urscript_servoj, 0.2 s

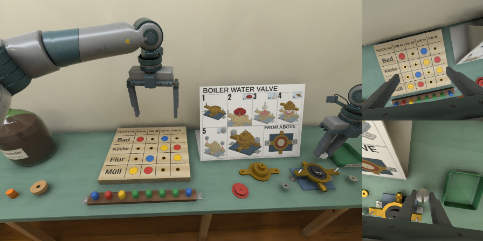R joints 102 66 -111 87 -84 81 15, 597 -533 57, -1 0 -100, 9 -100 0, 35. L joints 104 27 -91 93 -78 94 -114, 625 114 208, 0 0 -100, 0 -100 0, 128. Torso joints 587. Base. Camera 142 2 564, 78 4 -62, 4 -100 0
servoj([1.7796, 1.1454, -1.9364, 1.5256, -1.4735, 1.4068, 0.2698]) # right
rq_move(186) # right
servoj([1.8133, 0.4783, -1.5928, 1.6220, -1.3537, 1.6487, -1.9912]) # left
rq_move(0) # left
set_torso([0.587])
set_base([0.000, 0.000, 0.0000])

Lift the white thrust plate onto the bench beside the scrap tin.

servoj([1.7185, 1.1333, -1.9416, 1.4950, -1.4944, 1.3393, 0.2556]) # right
rq_move(205) # right
set_base([0.000, 0.000, 0.0005])
